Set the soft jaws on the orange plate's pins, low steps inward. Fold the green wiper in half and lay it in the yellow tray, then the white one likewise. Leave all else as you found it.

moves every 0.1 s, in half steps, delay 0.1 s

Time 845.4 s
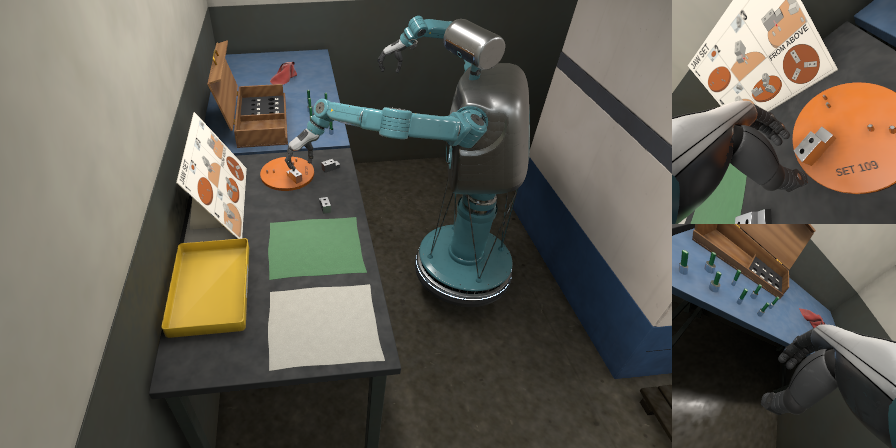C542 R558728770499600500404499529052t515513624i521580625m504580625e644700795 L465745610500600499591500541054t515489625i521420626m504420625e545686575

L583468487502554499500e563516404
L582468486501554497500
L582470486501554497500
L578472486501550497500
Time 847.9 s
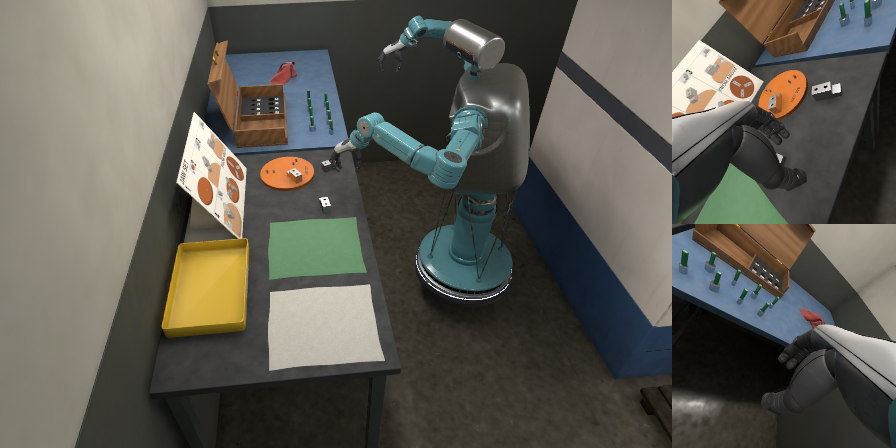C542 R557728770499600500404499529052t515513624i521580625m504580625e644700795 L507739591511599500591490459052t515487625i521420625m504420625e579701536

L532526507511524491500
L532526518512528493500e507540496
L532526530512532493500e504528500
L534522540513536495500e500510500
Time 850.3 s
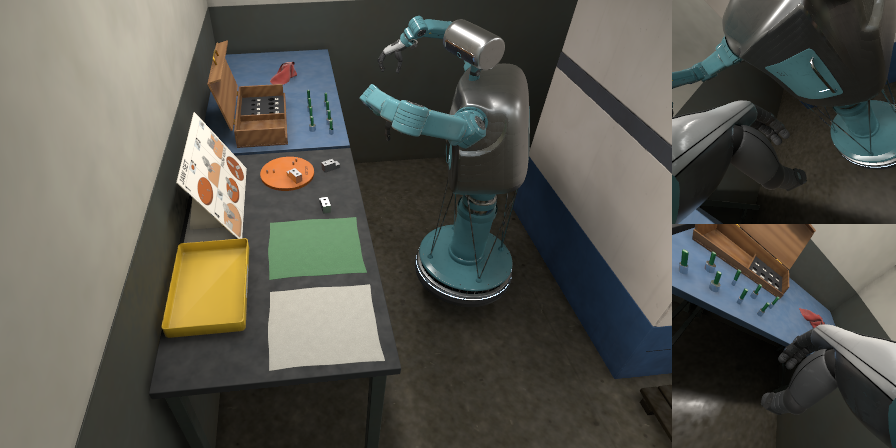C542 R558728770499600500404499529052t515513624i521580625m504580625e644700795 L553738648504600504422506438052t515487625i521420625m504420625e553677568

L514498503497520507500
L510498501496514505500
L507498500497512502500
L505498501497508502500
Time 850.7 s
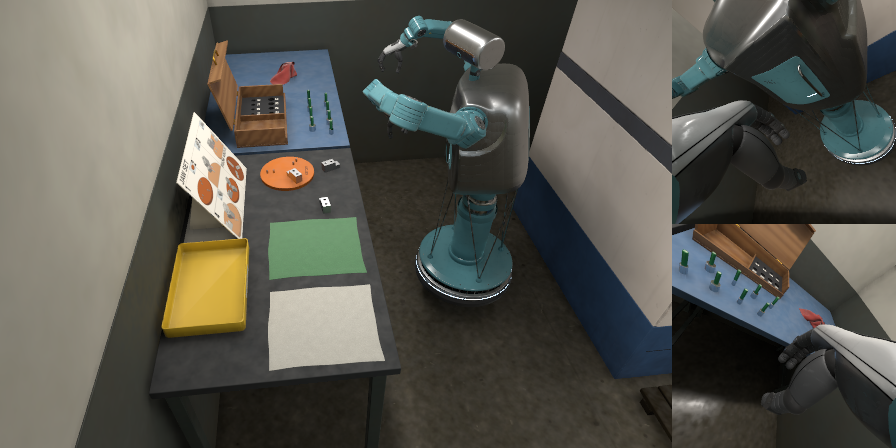C542 R558728770499600500404499529052t515513624i521580625m504580625e644700795 L556738649501600501414501449052t515487625i521420625m504420625e551675573

L503500501498504501500
hold
hold
hold
hold
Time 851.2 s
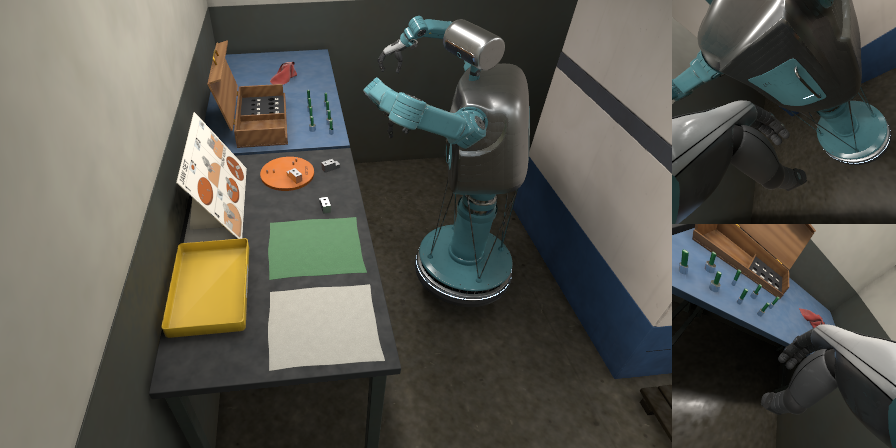C542 R558728770499600500404499529052t515513624i521580625m504580625e644700795 L556738649500600500412500452052t515487625i521420625m504420625e551674574

B501501499
B504508495
B510520489
B517533482
B523542476
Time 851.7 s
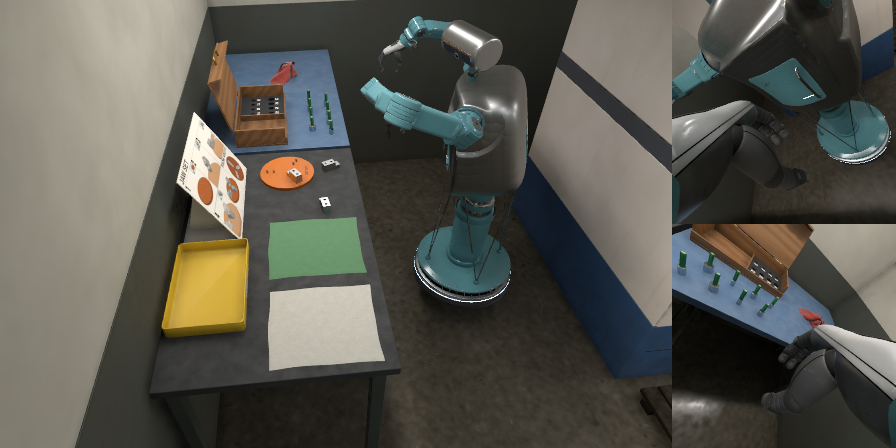C542 R556728767499600500405499531052t515513624i521580625m504580625e643700792 L552738647500600500411500454052t515487625i521420625m504420625e547674573

B527549472
L500500500 B529552470
B529552470
B527549472
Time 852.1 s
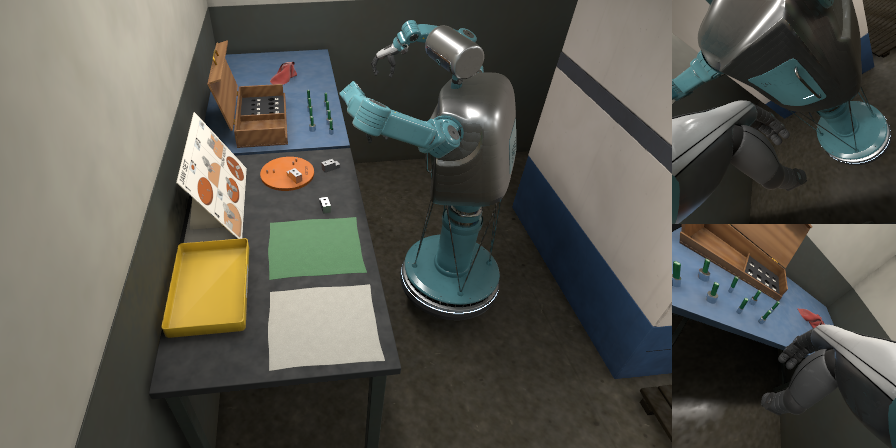C542 R548728758499600500408499539052t515513624i521580625m504580625e637700776 L534738638500600500408500462052t515487625i521420625m504420625e523674566

B524544475
B519535480
B513524486
B506512493
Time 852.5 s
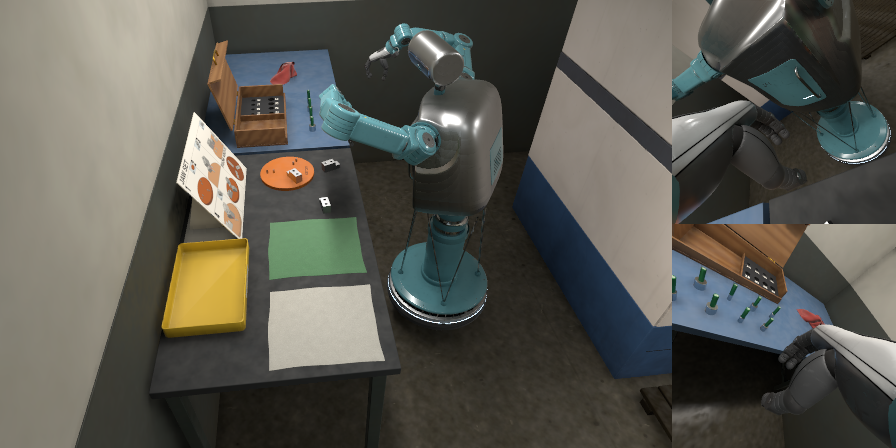C542 R540728751500600500411499546052t515513624i521580625m504580625e631700762 L517738632500600500405500468052t515487625i521420625m504420625e501674560

hold
hold
hold
hold
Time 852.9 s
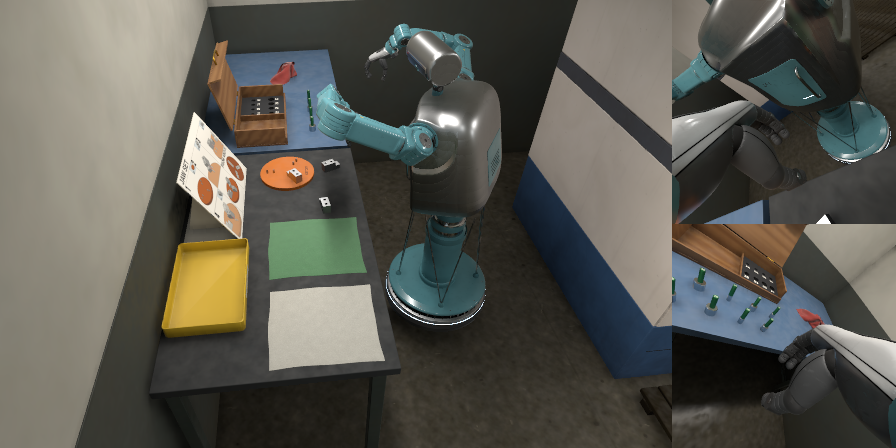C542 R540728751499600500411499546052t515513624i521580625m504580625e630700760 L517738632500600500405500469052t515487625i521420625m504420625e497674560

hold
hold
L493502481500508500500e497514483
L484504458500516500500e494532466
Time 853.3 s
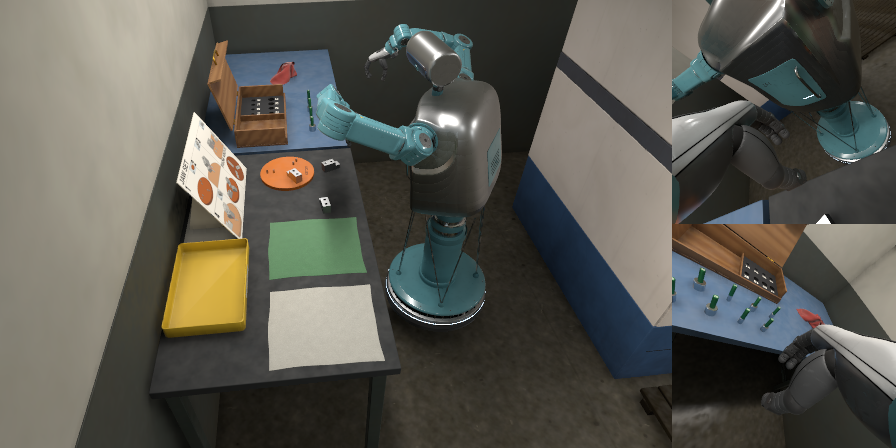C542 R540728751499600500411499546052t515513624i521580625m504580625e630700760 L516738632500600500405500470052t515487625i521420625m504420625e497674560

L472506430500524500500
L464508412500532500500
L460508403500536500500
L458510399498538501500
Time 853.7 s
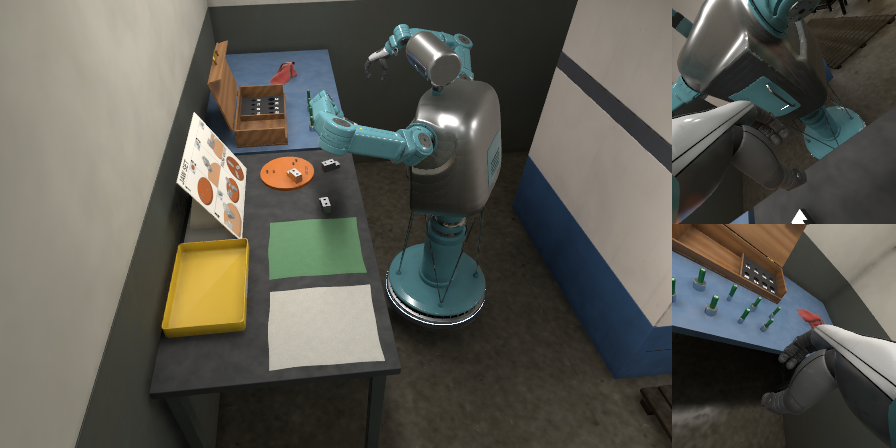C542 R540728751499600500411499546052t515513624i521580625m504580625e630700760 L510739616500600500401500489052t515487625i521420625m504420625e497681550

L457510397498538501500
L457510397498538501500
L459510396498540501500
L461516400498538501500
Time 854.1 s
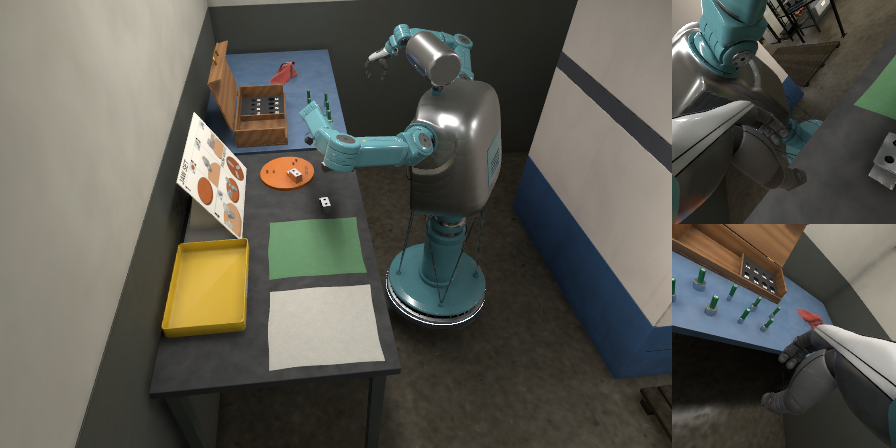C542 R540728751499600500411499546052t515513624i521580625m504580625e630700760 L501741594500600501401500516052t515487625i521420625m504420625e501687538

L465536414498532501500
L471556431497526499500
L483560459497516499500
L494552483498508501500
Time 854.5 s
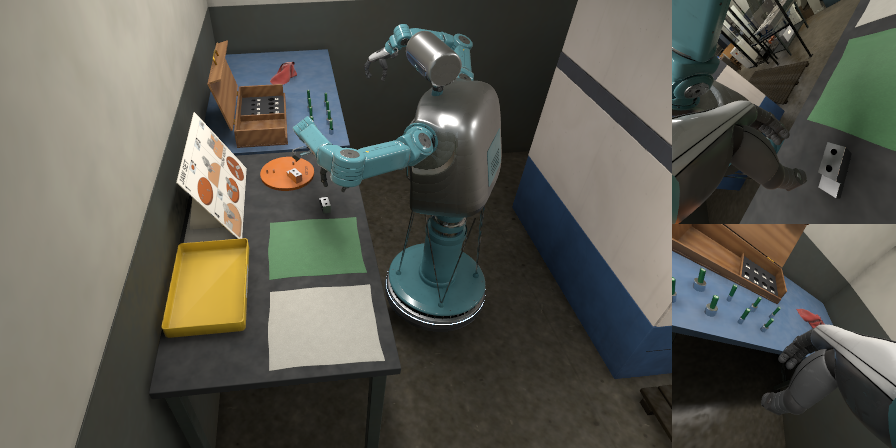C542 R540728751499600500411499546052t515513624i521580625m504580625e630700760 L494750578501600500407501537052t515487625i521420625m504420625e505694530

L500530496
L500510500
hold
hold
L495500499500488500500
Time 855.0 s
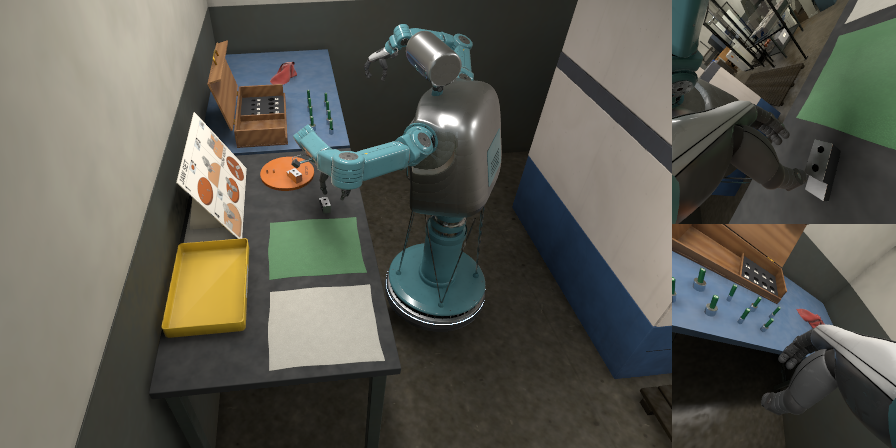C542 R540728751500600500411499546052t515513624i521580625m504580625e630700760 L494755577500600500408500539052t515487625i521420625m504420625e505697530

L488500496500474500500
L481500492500458500500
L479500492500448500500
L476500491500442500500
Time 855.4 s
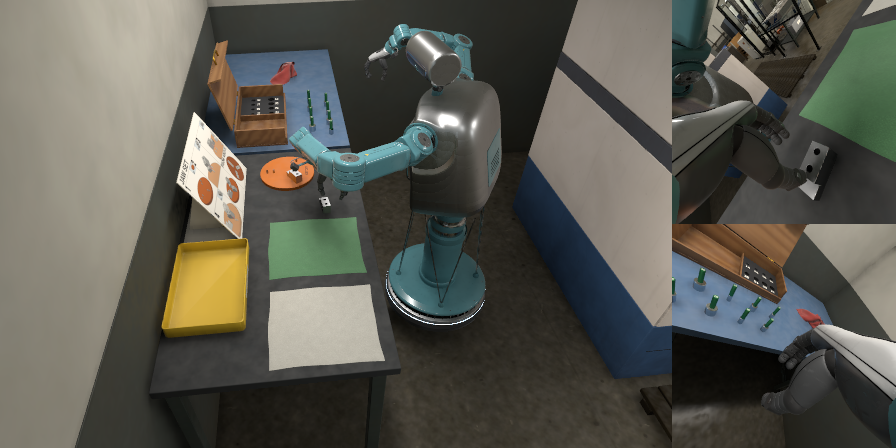C542 R540728751500600500411499546052t515513624i521580625m504580625e630700760 L492755576500600500402500522052t515487625i521420625m504420625e506698528

L475500489498442501500
L480502491498454501500
L487500494501468502500
L493500497501482502500
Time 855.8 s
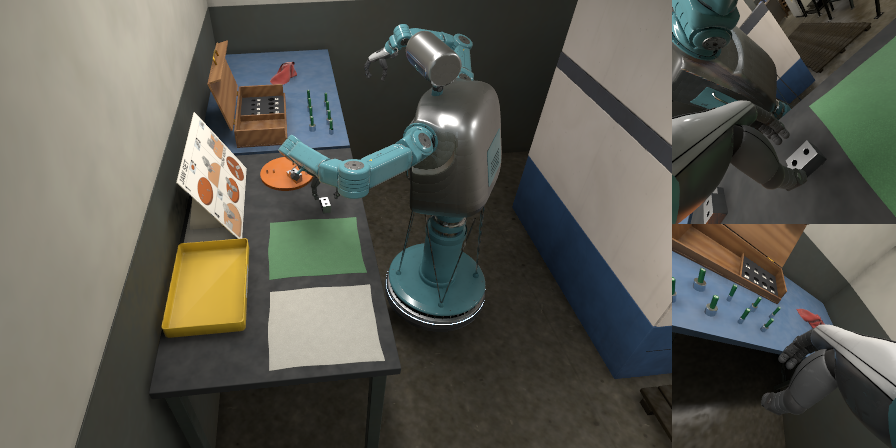C542 R540728751499600500411499546052t515513624i521580625m504580625e630700760 L487755574500600499402500483052t515487625i521420625m504420625e510701524

L497500499
hold
hold
hold
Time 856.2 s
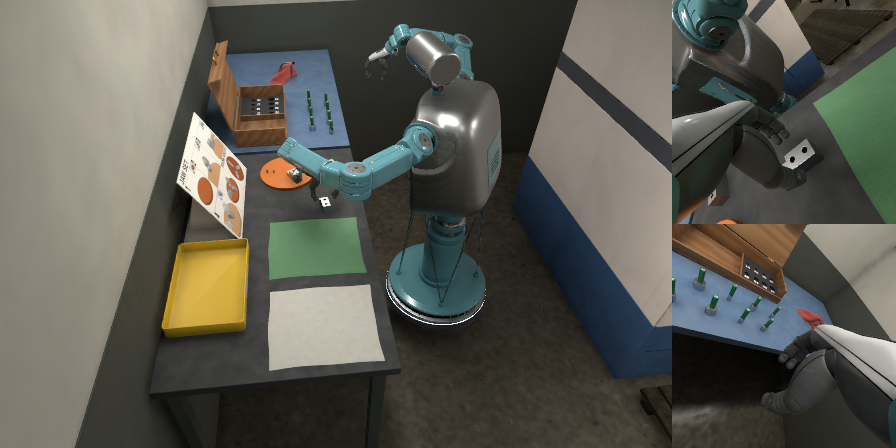C542 R540728751500600500411499546052t515513624i521580625m504580625e630700760 L486755574499600500403499475052t515487625i521420625m504420625e511702523

hold
hold
L503500501
hold
L500500500
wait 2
L504518502499504498500t500495500i500505500m500505500
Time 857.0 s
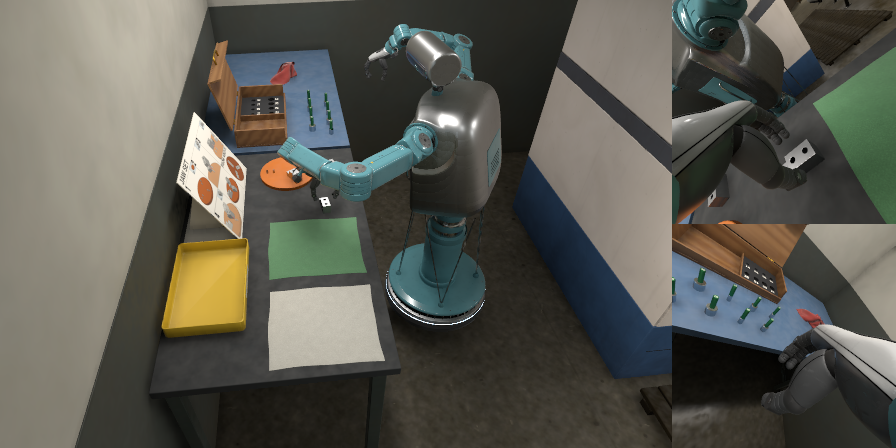C542 R540728751500600500411499546052t515513624i521580625m504580625e630700760 L486755574499600500403499475052t515487625i521420625m504420625e511702523

L505536504501506497500
L502546503t500495500i500505500m500505500
L501542502t500495500i500505500m500505500
L500526500t500496500i500505500m500505500
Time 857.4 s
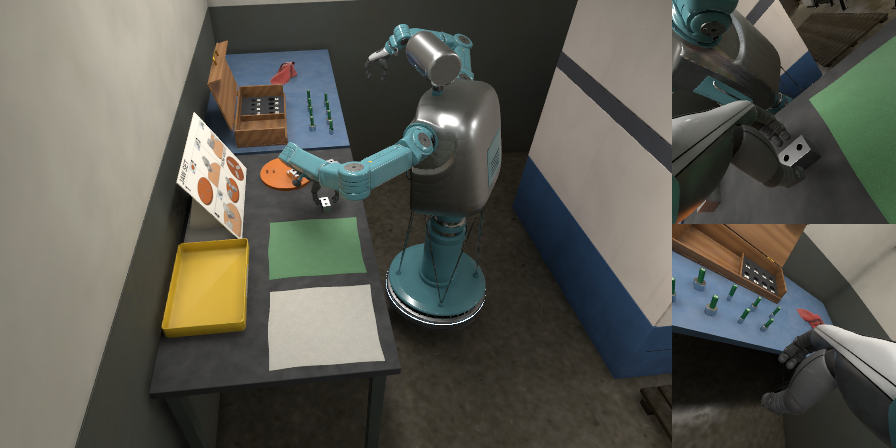C542 R540728751500600500411499546052t515513624i521580625m504580625e629700760 L487762574501600500403501478043t515483625i521424625m504424625e510702524

Lt500496500i500505500m500505500
L500500500t500495500i500505500m500505500
Lt500495500i500505500m500505500
Lt500499500i500505500m500505500
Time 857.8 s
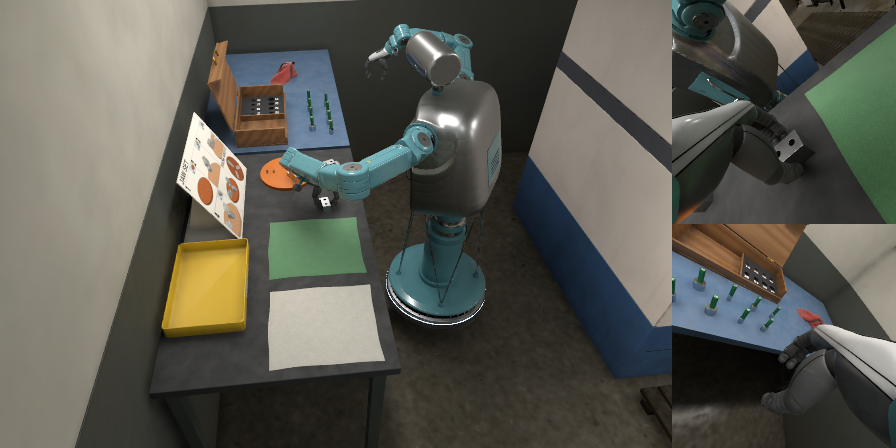C542 R540728751500600500411499546052t515513624i521580625m504580625e629700760 L487765574501600500403501478032t515478625i521431626m504431625e509702524

Lt500501500i500506500m500505500
Li500506500m500505500
Li500504500m500505500
Lt500494499i500503499m500500499
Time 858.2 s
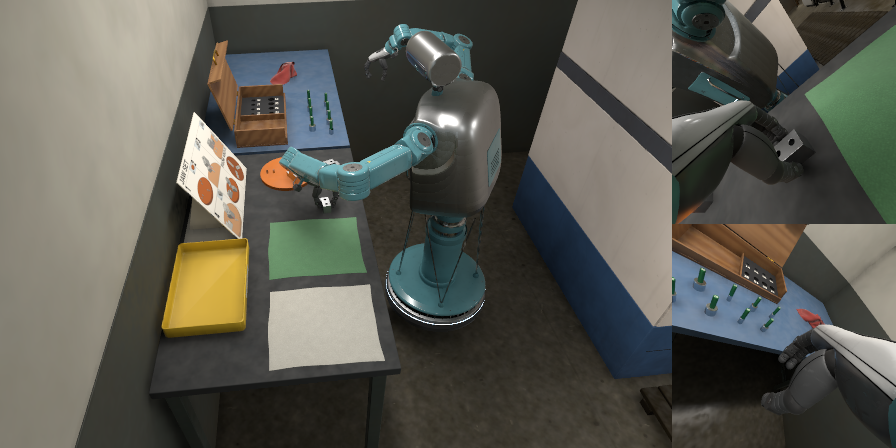C542 R540728751500600500411499546052t515513624i521580625m504580625e630700760 L487765574501600500403501478026t515478625i521436626m504436625e509702524

Lt501486497i499505498m500501499
Lt502481495i499508496m500502498
Li499510497m500504499
L500496500m500506498
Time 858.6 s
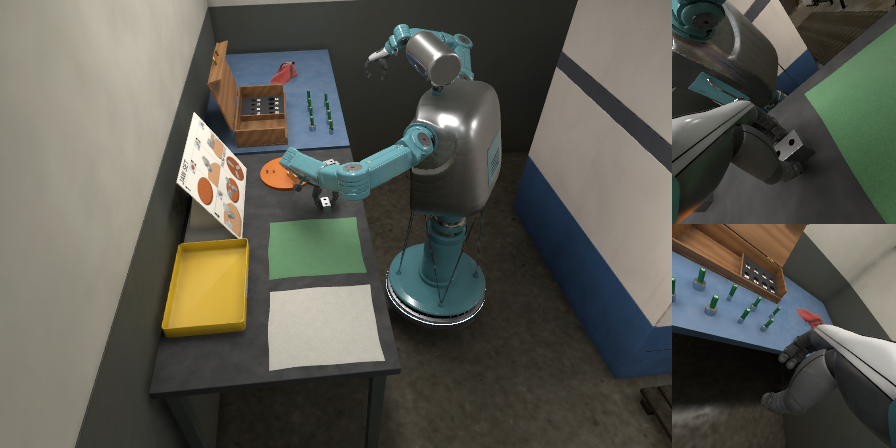C542 R540728751500600500411499546052t515513624i521580625m504580625e629700760 L487765574501600500403501478023t515475624i521437625m504436625e509703524

L500478500i500512496
L499456503t501485497i500512496
L498430508498492501500
L493418516498482501500
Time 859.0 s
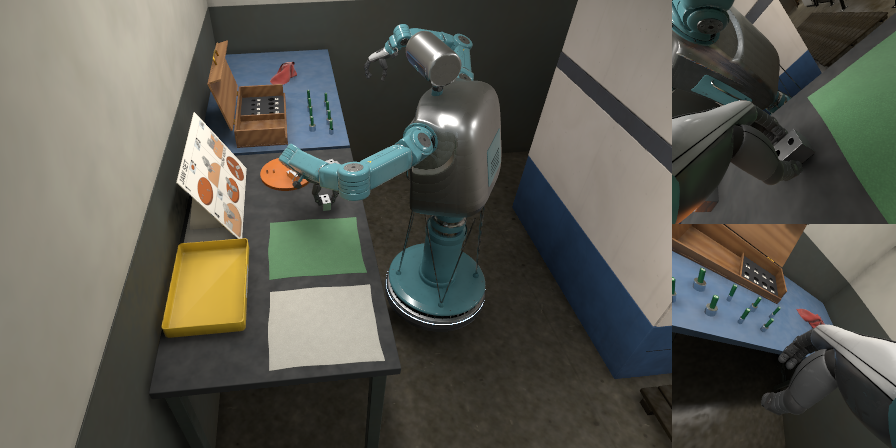C542 R540728751500600500411499546052t515513624i521580625m504580625e629700760 L487761574500600500403501478023t515475624i521437625m504437625e510702524

L484444531501466502500
L476480545500450500500
L473500551500442500500
L473502551500440500500
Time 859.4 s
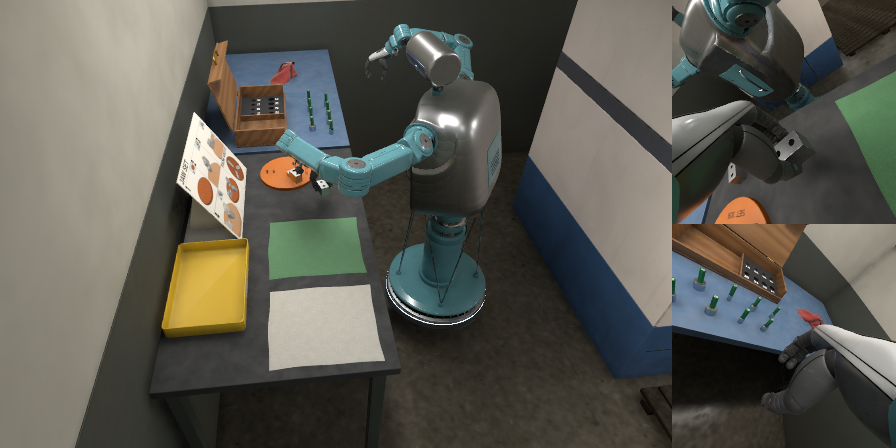C542 R540728751499600500411499546052t515513624i521580625m504580625e630700760 L484749581500600500411499455023t515475625i521437625m504437625e510699524

L473500551500440500500e497502502
L472498554501440502500e497504502
L472500554503440501500
L473500551503440501500
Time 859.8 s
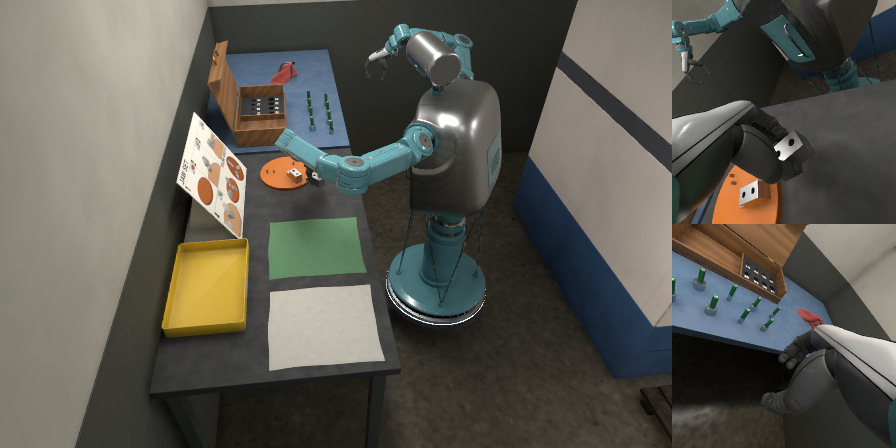C542 R540728751500600500411499546052t515513624i521580625m504580625e630700760 L478749590500600499434499425023t515475625i521437625m504437625e509698525

L473500551501442502500
L474500553501442502500
L472500554501440502500
L471500552501440502500
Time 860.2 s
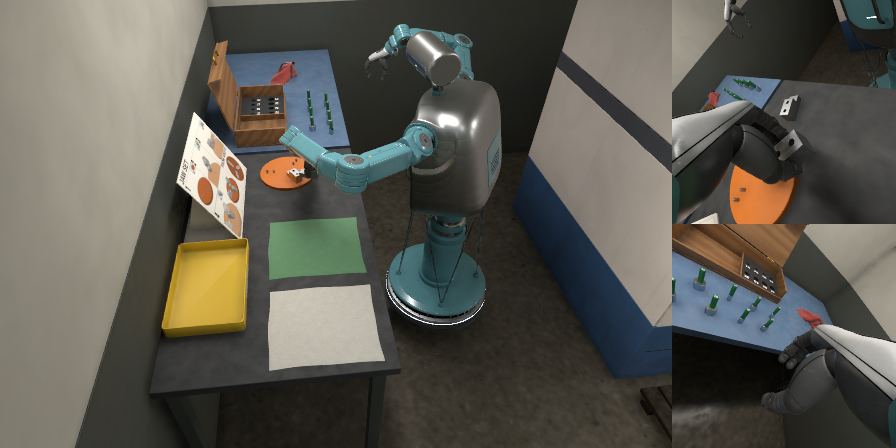C542 R540728751500600500411499546052t515513624i521580625m504580625e630700760 L472749603500600499477499403023t515475625i521437625m504437625e508697526

L473500551501440502500
L474500553501440502500
L472498554501440502500
L472500554501442502500e482454544
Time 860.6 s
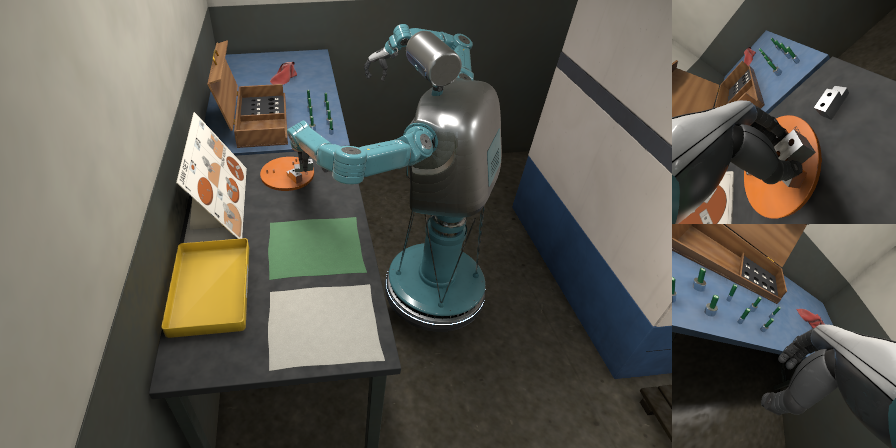C542 R540728751500600500411499546052t515513624i521580625m504580625e630700760 L466749614500600499522499402023t515475625i521438625m504437625e506691531

L474500553501442502500
L474500553501440502500
L474498553501440502500
L472500554501440502500e479460582
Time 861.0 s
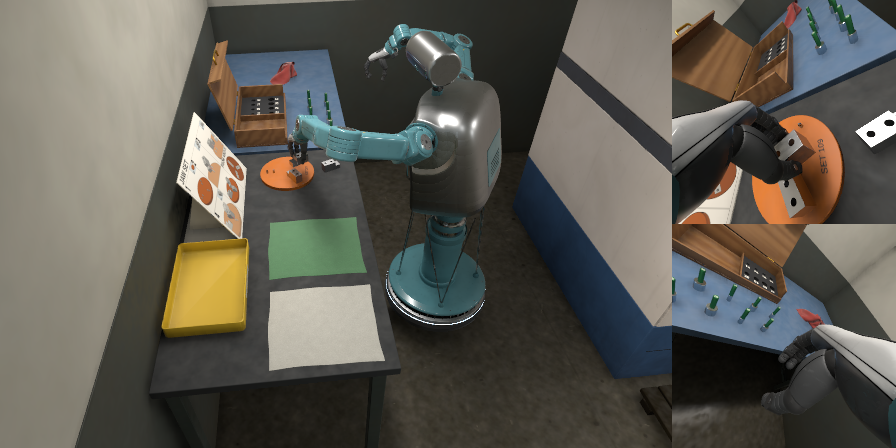C542 R540728751500600500411499546052t515513624i521580625m504580625e629700760 L460749625500600499561499421023t515475625i521438625m504437625e502679543

L471504552501442502500e472490578
L473512549501446502500e466518567
L484526531499464503500e467536543
L494538513501484502500e476538519
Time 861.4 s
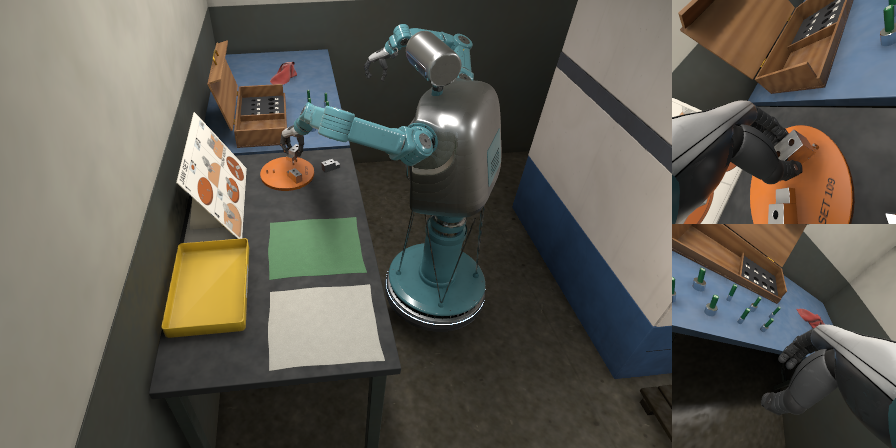C542 R540728751500600500411499546052t515513624i521580625m504580625e629700760 L454750637500600500588500453023t515475625i521438625m504437625e496676559

L498528504501496502500t501483496i499510497e487526505
L500510500e496510498
L500500500500500500500e499504498
hold
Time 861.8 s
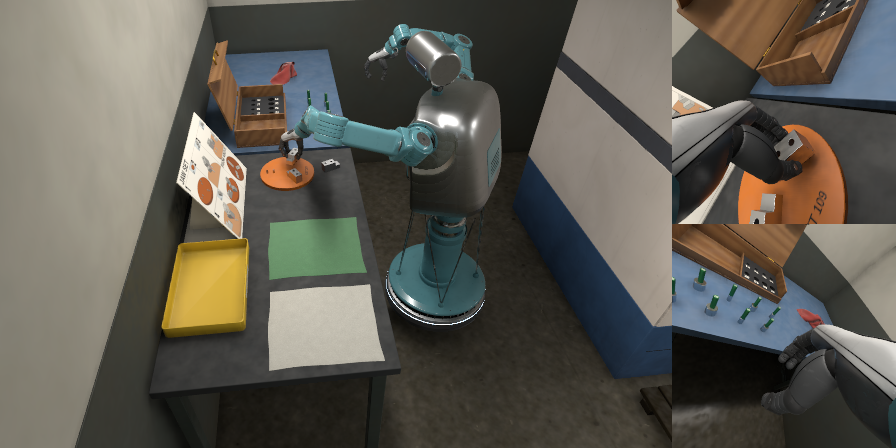C542 R540728751500600500411500546052t515513624i521580625m504580625e629700760 L453756638500600500591500459023t515475625i521437625m504437625e493682562

hold
hold
L500504500
L501508502500502500500
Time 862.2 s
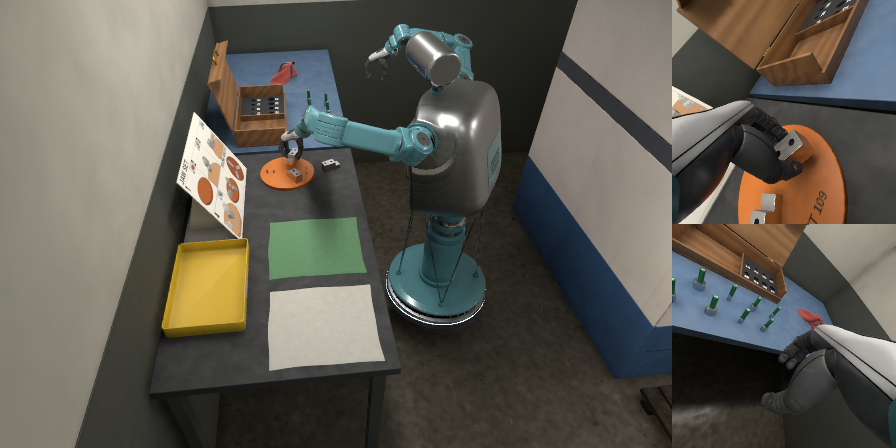C542 R540728751500600500411499546052t515513624i521580625m504580625e629700760 L453756638500600500591500459023t515475625i521437625m504437625e493682562

L501512502
L501512502499502498500
L501510502
L501510502502502499500
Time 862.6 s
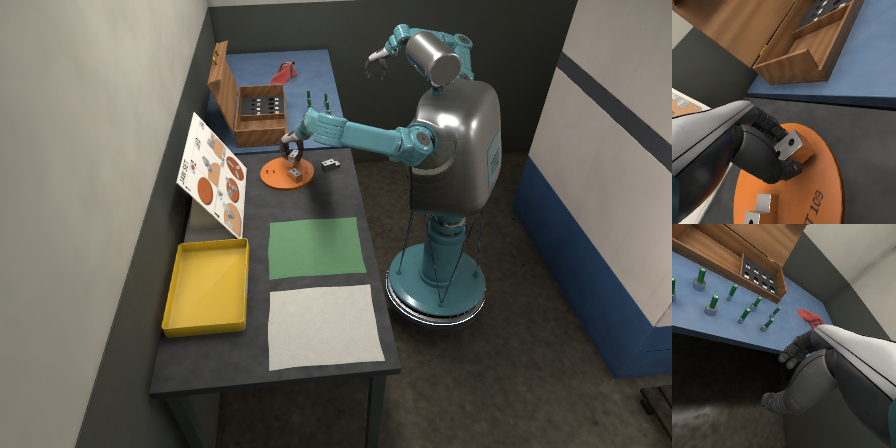C542 R540728751500600500411499546052t515513624i521580625m504580625e629700760 L453759639500600500591499458023t515475625i521437625m504437625e492683562

L500512500
L500512500500500500500
L500510500
L500510500
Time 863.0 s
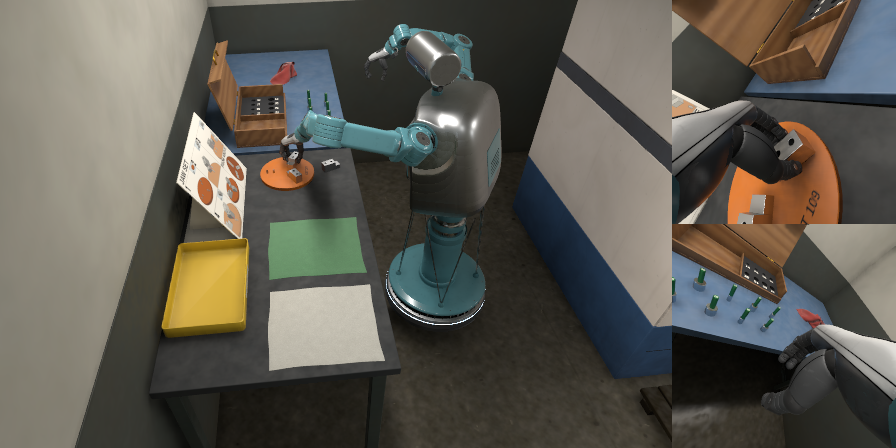C542 R540728751500600500411499546052t515513624i521580625m504580625e629700760 L453761639501600500591499458023t515475625i521437625m504437625e492684562

hold
hold
L500504500
hold
L500500500t500484496
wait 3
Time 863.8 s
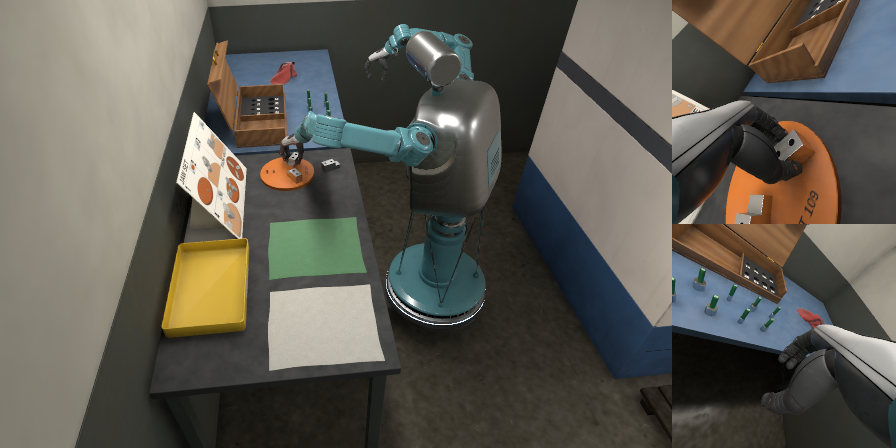C542 R540728751500600500411499546052t515513624i521580625m504580625e629700760 L453762639501600500591500458023t515475625i521437625m504437625e492684563

Lt500485496i500509497m501505498
Lt500493499i500504499m500502499
Lt500501500i500499500m499500500
Lt500501500m500499500
Lt500501500i500498500m500498500
Lt500502500i500498500m500498500
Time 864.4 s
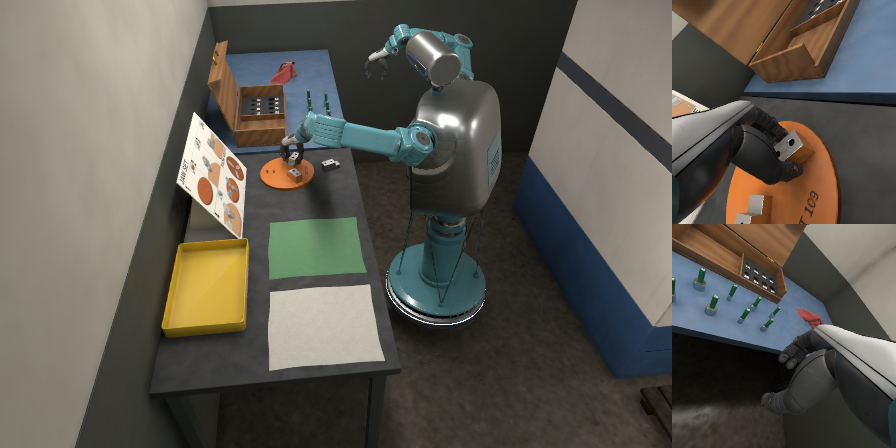C542 R540728751500600500411499546052t515513624i521580625m504580625e629700760 L453762639501600500591499458026t515477625i521435626m504435625e492684563

Lt500504500i500496500m500496500
Lt500508500i500489500m500490500
Lt500510500i500486500m500486500
Lt501506500
hold
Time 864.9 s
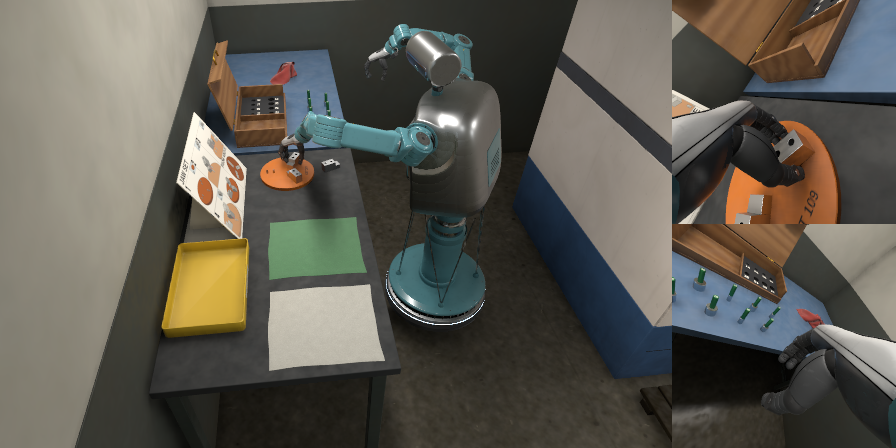C542 R540728751500600500411499546052t515513624i521580625m504580625e629700760 L453762639501600500591499458044t514484625i521425626m504425625e491684563

hold
hold
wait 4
L500490500
L502474499
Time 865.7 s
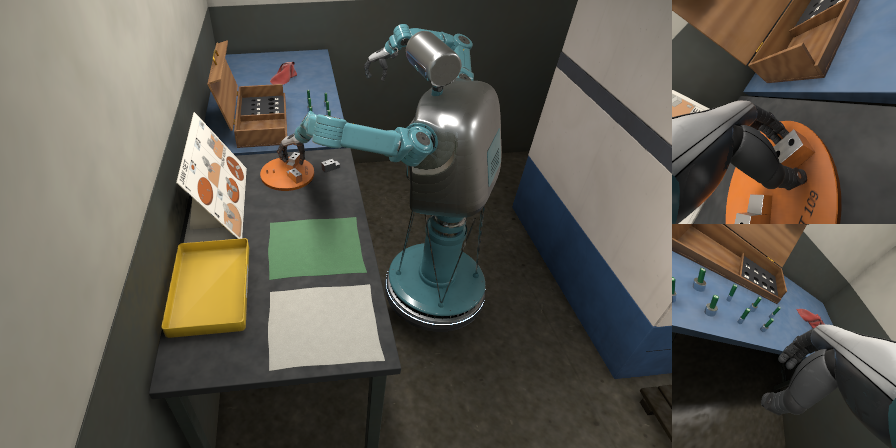C542 R540728751500600500411499546052t515513624i521580625m504580625e629700760 L453762639501600500591499458052t515487625i521420626m504420625e492684563

L511452498500504500500
L524432497500512500500
L550444493500526500500
L578476490500542500500
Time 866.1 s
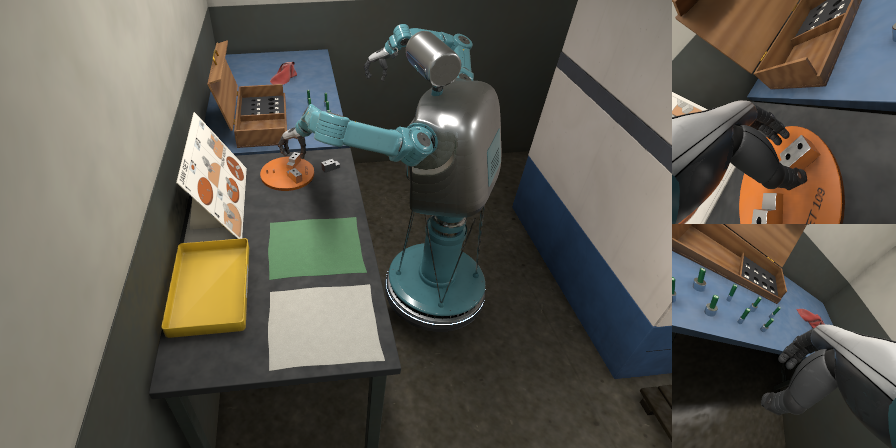C542 R540728751500600500411499546052t515513624i521580625m504580625e629700760 L456752639500600500589500454052t515487625i521420626m504420625e494680560

L595498487500550500500
L599504487500552500500
L598510488500550500500e514518454
L593518488499548498500e510522459
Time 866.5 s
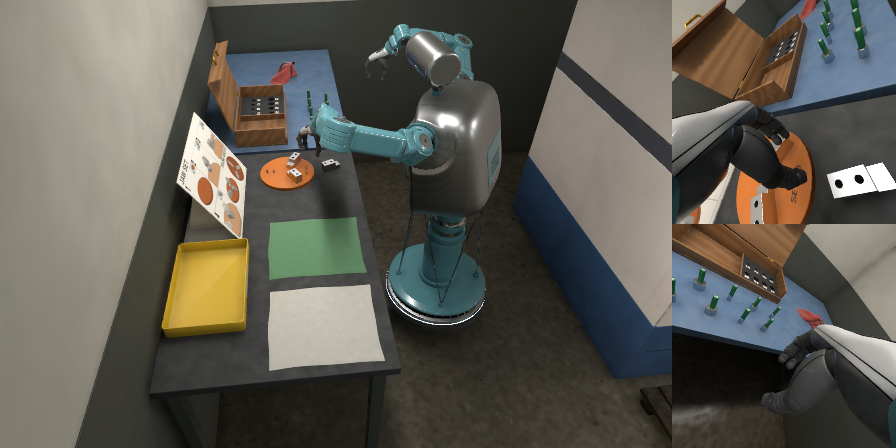C542 R540728751500600500411499546052t515513624i521580625m504580625e629700760 L474749636499600500569500427052t515487625i521420626m504420625e499680548

L568526489499534498500
L535534496499518498500
L513528499
L504514500
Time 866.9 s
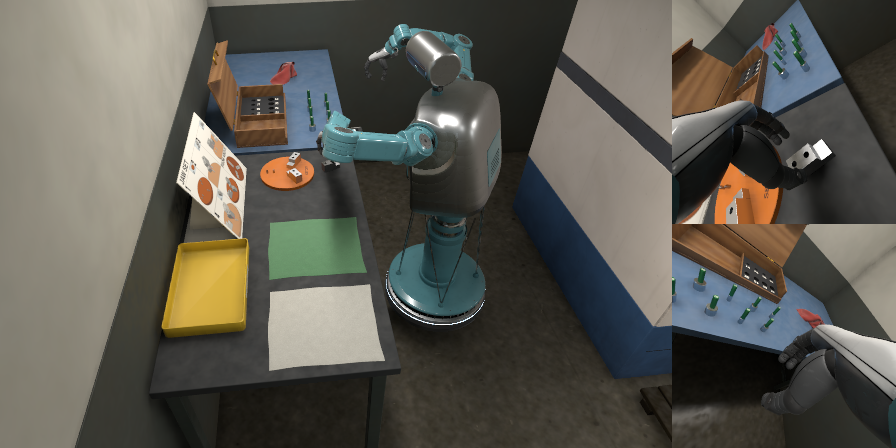C542 R540728751499600500411499546052t515513624i521580625m504580625e629700760 L488754634499600500549500413052t515487625i521420626m504420625e500684543

L500504500
hold
hold
hold
hold
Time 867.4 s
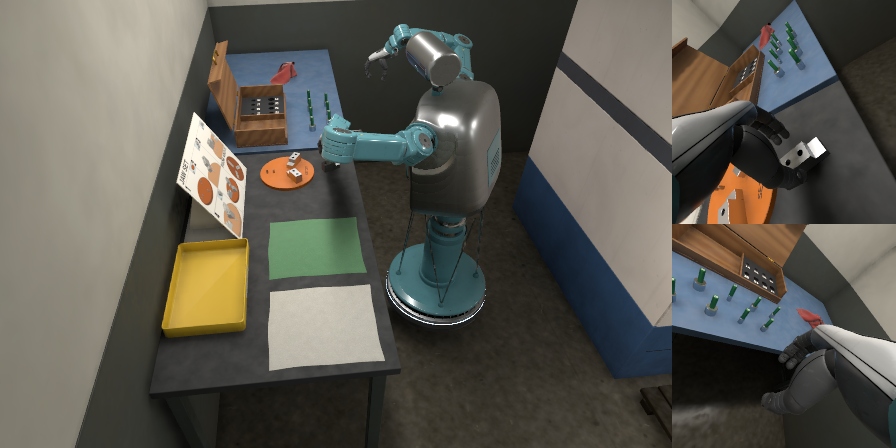C542 R540728751500600500411499546052t515513624i521580625m504580625e629700760 L489756634500600499548500412052t515487625i521420626m504420625e499684544

L497498499
hold
hold
hold
L501518502502502499500t500494500i500504500m501504500
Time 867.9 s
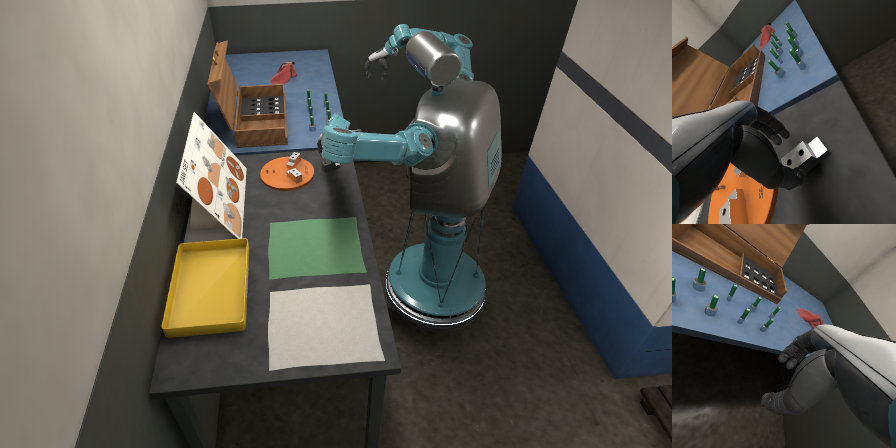C542 R540728751500600500411499546052t515513624i521580625m504580625e629700760 L488756634500600500548500412052t515487625i521420626m504420625e499684543

L502536503502504499500t500493500i500505500m501505500
L501544502i500505500m500505500
L501540502t500495500i500505500m500505500
L503524501t500495500i500506500m500505500
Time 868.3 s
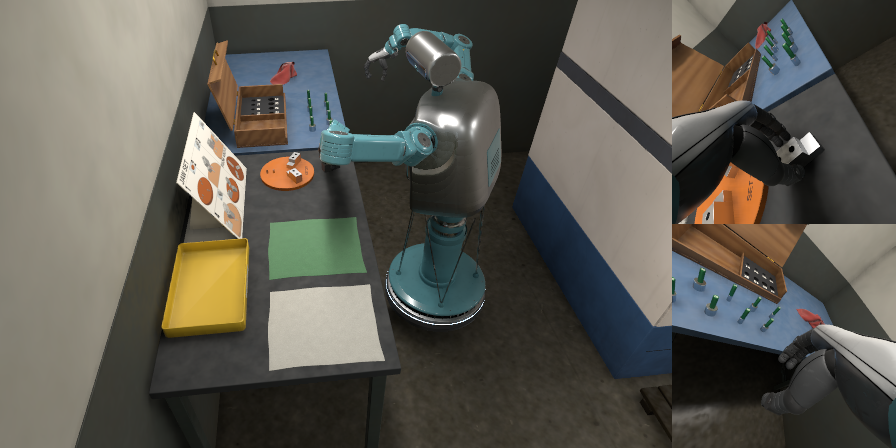C542 R540728751500600500411499546052t515513624i521580625m504580625e629700760 L489763635500600500547500412041t515481625i521425626m504425625e497687545

L502508499t500495500i500506500m500505500
Lt500495500i500506500m500505500
Lt500495500i500506500m500505500
Lt500497500i500506500m500505500
